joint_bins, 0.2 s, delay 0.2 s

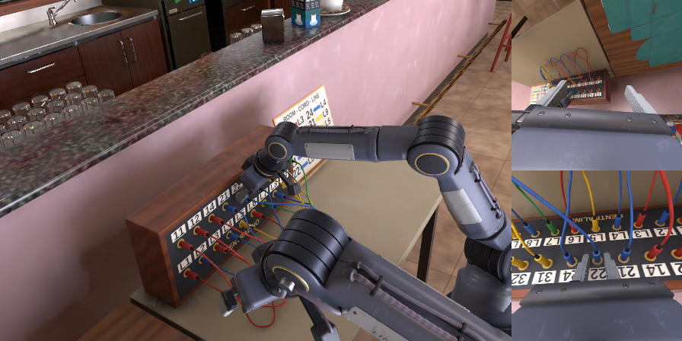R joints -58 48 -56 70 11 48 12, 630 -35 177, 57 -1 -82, 0 100 0, 26. L joints -21 -28 -17 91 -10 84 -32, 313 332 326, 53 -28 -80, 47 88 0, 110. Torso joints 323. Base. Camera 3 719 832, 53 -68 -51, -81 -57 -8

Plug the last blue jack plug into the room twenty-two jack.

108 114 119 138 119 138 134 154 128 128 128 128 128 128 128 255 128 128 128 128
